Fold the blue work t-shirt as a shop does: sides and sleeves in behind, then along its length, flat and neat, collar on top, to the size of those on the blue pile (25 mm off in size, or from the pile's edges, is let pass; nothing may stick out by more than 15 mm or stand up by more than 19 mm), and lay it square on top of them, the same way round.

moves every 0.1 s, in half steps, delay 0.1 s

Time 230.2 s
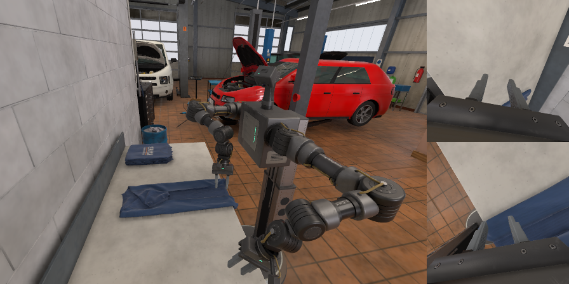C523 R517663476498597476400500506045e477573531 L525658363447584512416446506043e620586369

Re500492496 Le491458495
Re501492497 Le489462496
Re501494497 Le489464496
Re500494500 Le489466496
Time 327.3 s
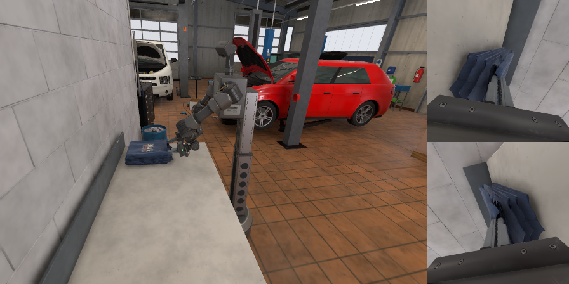C523 R407678654411525462525597505003e466625729 L417678604404526485475403495005e457612567

hold
hold
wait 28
R501500502500498500506
L500500500500498500503
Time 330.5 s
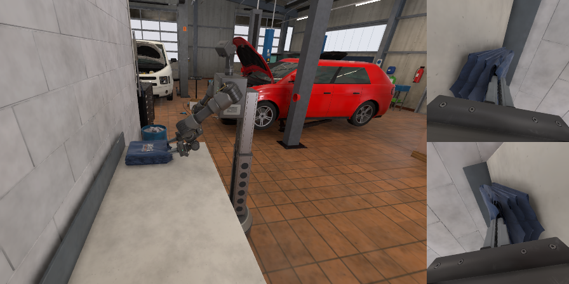C523 R407678654411525462525597505003e465625729 L417678604404526485475403495005e457612567

R500498500500500500517 L500500500502498499515
R501496497502500499500 L500498500
R502496499502500499507 L502496499500500500513
R506498504 L506498499
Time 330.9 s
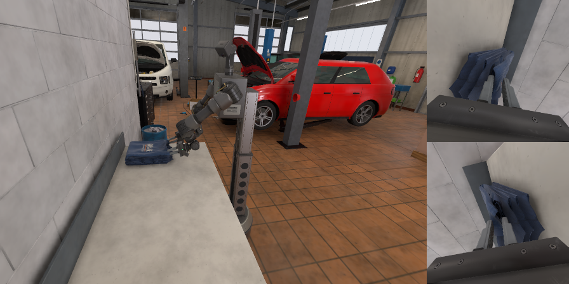C523 R407678654411526462526596506026e465625730 L417678604405526485474404494026e457612567

R513500505 L516498501
R521500507 L524498504
R524500508 L529498504
R518500505 L521498501
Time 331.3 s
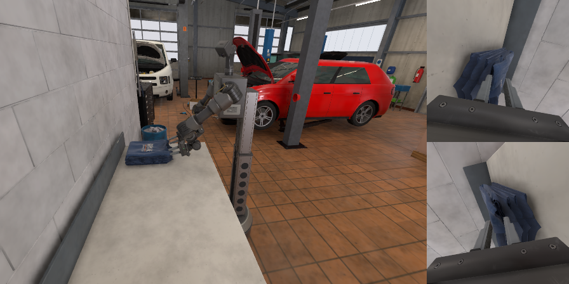C523 R410678655411526462526596506027e466625731 L421678604405526485474404494027e458614565

R508500503500500500503 L509500500502500499500e489488496
Le478474500
Le477472502
Le481478503
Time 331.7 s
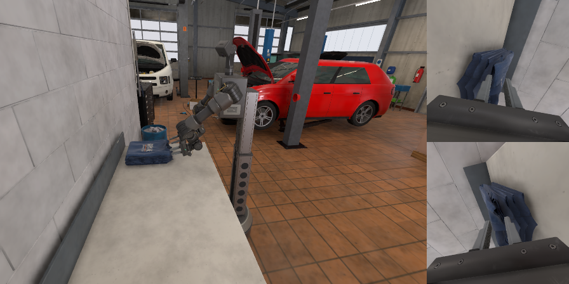C523 R411678655411526462526596506030e468625732 L422678605405527485474404493027e456612564

Le482478504
R504498500 L505498502500502500503
R517498503e516504510 L519498502499502498500
R526496507501500497500e528506520 L529498504500500496500
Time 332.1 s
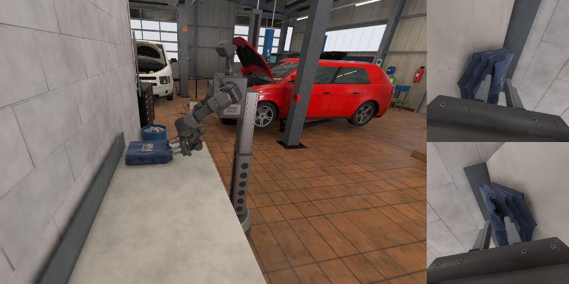C523 R412678656411526462526596506030e469626732 L424678605405527485474404494030e454609565

R523494511503500492500 L526494503503500492500
R512486512505502487500 L513486500505502488500
R503474512506502479500 L505474496506506481500
R497458508507502474500 L501460493507506474500
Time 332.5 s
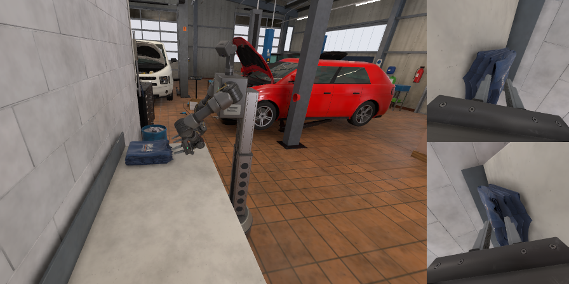C523 R416675658414535463535593508030e470623738 L428675605407535488466406491030e454608559

R495446507508504471500 L500448491508506471500
R494442505506502472500 L500442491511506472500
R495444503506500471500 L498444492512506474500
R491448500504498471500e445422534 L496450493510506475500
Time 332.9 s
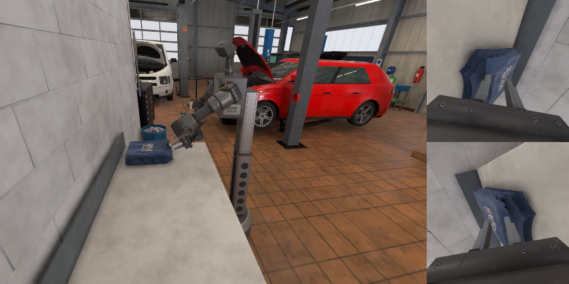C523 R415665659421551466550586512030e465616743 L428665604415552494449415488030e453605545

R489458496502498477500e443416530 L490460494509504478500
R487464495501496479500 L488464495508504480500
R485470496501496479500 L487468495509504482500
R484470499501498479500 L485468496507504483500e586568467
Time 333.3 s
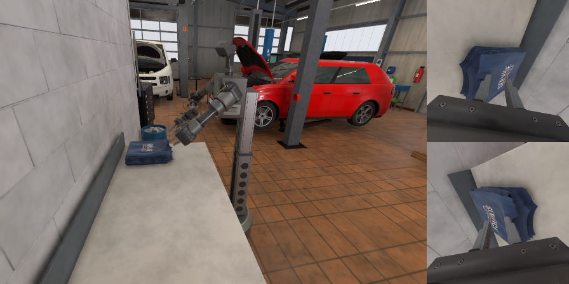C523 R412656658431564466563576514030e455600749 L426657602424565500436425484030e463609529

R480472501502498481500 L480468496506504486500
R479472499502498481500 L477466498506504486500
R475472499503498479500 L474464497508502485500
R472472498502498477500 L471466494507502483500
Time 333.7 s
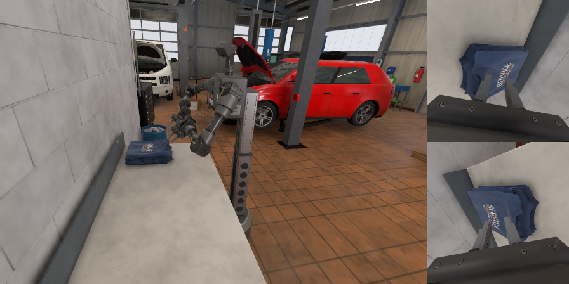C523 R408649658440573466573567516030e441580747 L421650601433574505426435482030e492634534

R468470498502498477500 L467466492507502483500
R460466495503496474500 L460462491508502480500
R451458491504496471500 L451456491509502478500e474498651
R447454488502496472500 L447458492508502476500e439474612
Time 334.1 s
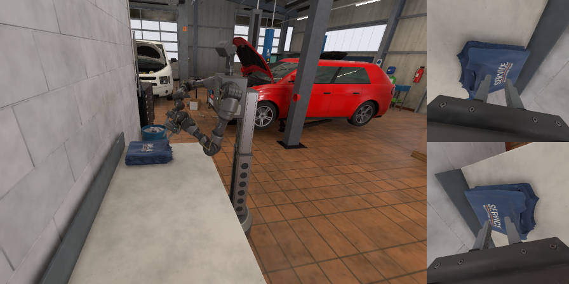C523 R400642657454582466582553519030e434566741 L413642598445582511417447480030e501643568

R451460486501498475500 L450460493507504479500e423464565
R465470488502498481500 L463468498507502483500e434468530
R478480491501498488500 L478478500504502489500e454478511
R492490497 L490488503502500495500e477488502
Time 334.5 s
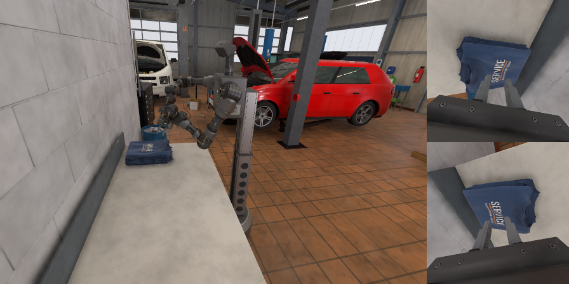C523 R392636655467588466589541521030e430558736 L405636597455588516411459479030e489637577

R500496500499500498500 L499496503
hold
hold
hold
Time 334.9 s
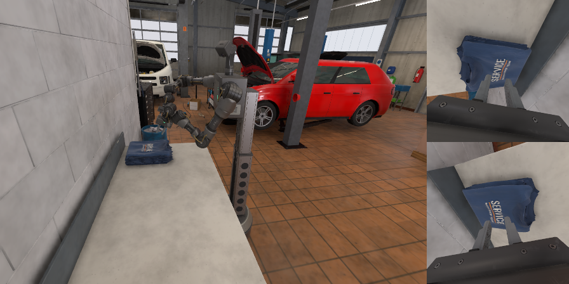C523 R392635655468588466589541520030e430558736 L405635597456588517411460479030e488636577

hold
R504506500501500502500
R512514503501500506500
R527526505498502514500
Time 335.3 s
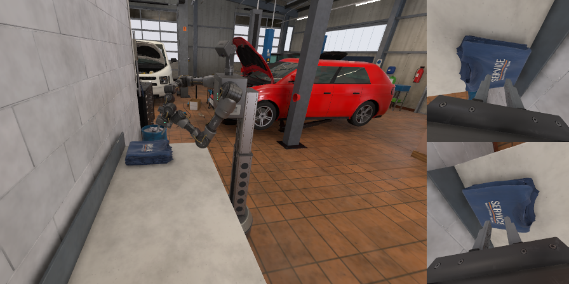C523 R392636655467588466589541521030e430558736 L404635597456588517411460479030e488636577

R537534508496502520500
R546546508496502524500
R548550508496500529500
R547550506494500529500e543574537
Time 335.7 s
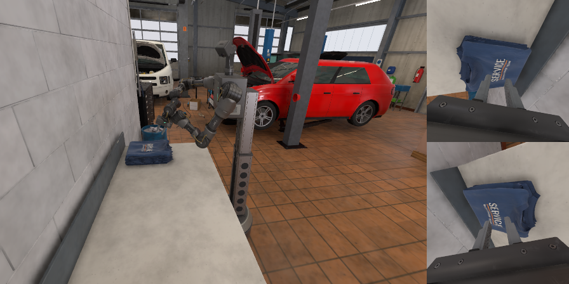C523 R401645656452580464581556519030e436570743 L404635597456588517411460479030e488636577

R543548506494502529503
R535544503496502529500
R530542503497502526500e581612534
R521538503495502527500e592620524
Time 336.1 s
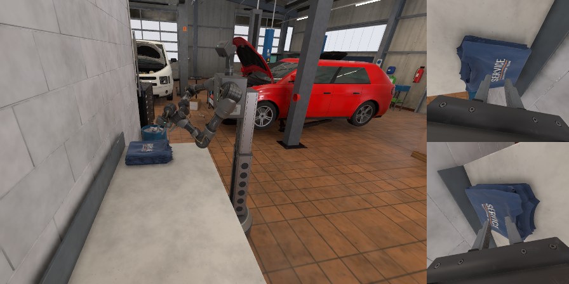C523 R409654657438569463569571516033e447588750 L404635597456588517411460479030e488636577

R517538503495502527500e592620506
R512540505494502529500e581610489
R507542501495504531500
R504542500496504533500
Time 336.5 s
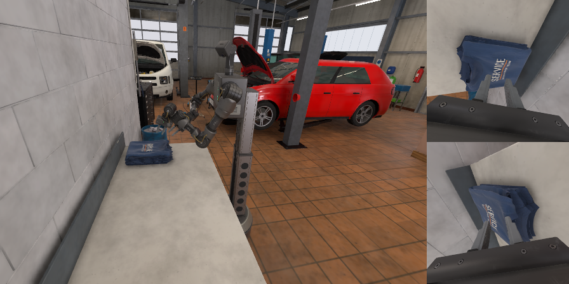C523 R412663658426555462555582513033e463610749 L405635597456588517411460479030e488636577

R503540496494504534500
R501536497493502532500
R500532496494502529500
R498528496497502526500
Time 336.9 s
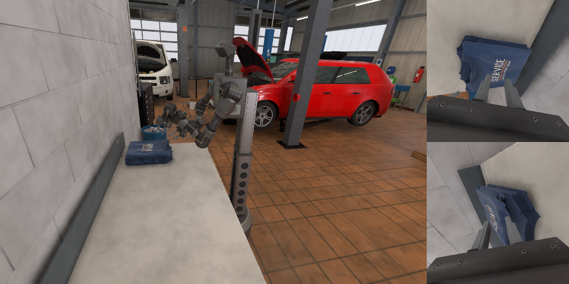C523 R412671658415537462537593509033e472622742 L405635597456588517411460479030e487636577

R496528493496502520500
R492524493497500512500
R490518494497500508500
R489514496498500505500
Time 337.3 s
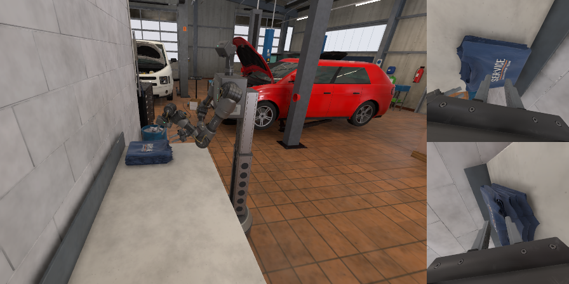C523 R411675657412528462527596507033e475627737 L404635597456588517411460479030e487636577

R494510496
R496504497501500502500
hold
R499500498
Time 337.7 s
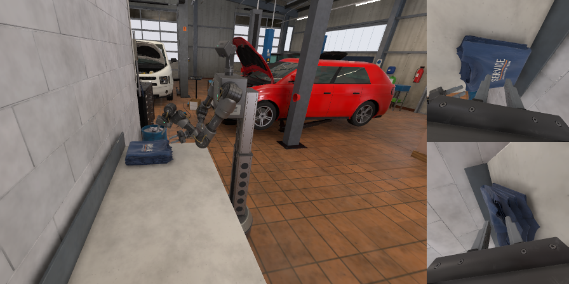C523 R410677656411526462525597507033e475628735 L404635597456588517411460479030e487636577

hold
hold
R498500501
R496500500498500501503
R489500501
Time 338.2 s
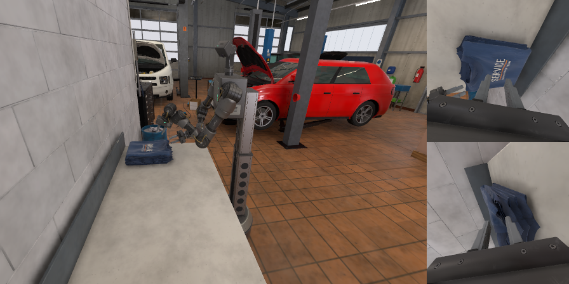C523 R409677656411526462525597506033e475628735 L404635597456588517411460479030e487636577

R486500498
R481500498
R479500497499500498500
R480500496
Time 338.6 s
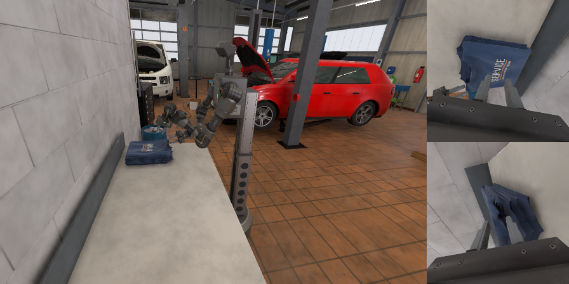C523 R406677656411525462525597506036e473627734 L404635597456588517411460479030e487636577

R485500496e487496491
R489500496
R492498497
L500500500
